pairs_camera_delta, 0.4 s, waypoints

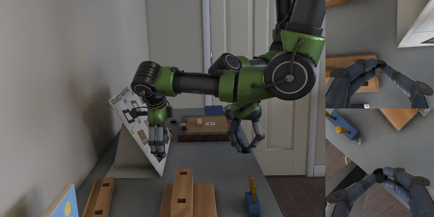R 243 112 950, 6 97 24, -70 -13 70, 11, tips 0 -13 144, 12 14 147, -12 15 147. L -6 123 965, 7 97 25, 26 -26 93, 11, tips 0 14 144, 12 -13 147, -12 -14 147. Base. Camera 476, -6 -97 -24

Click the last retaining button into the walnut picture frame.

R: position x=+0 y=+0 z=-1 rotation rx=+0.0 ry=-0.2 rz=-0.1 grip=-11 thumb thumb_x=+0 thumb_y=+9 thumb_z=-3 index index_x=+0 index_y=-9 index_z=-3 middle middle_x=+0 middle_y=-9 middle_z=-3 | L: position x=+0 y=+0 z=-1 rotation rx=+0.0 ry=-0.1 rz=+0.0 grip=-11 thumb thumb_x=+0 thumb_y=-10 thumb_z=-4 index index_x=+0 index_y=+8 index_z=-3 middle middle_x=+0 middle_y=+10 middle_z=-4 | base forward=-3 left=-29 turn_left=+0.0
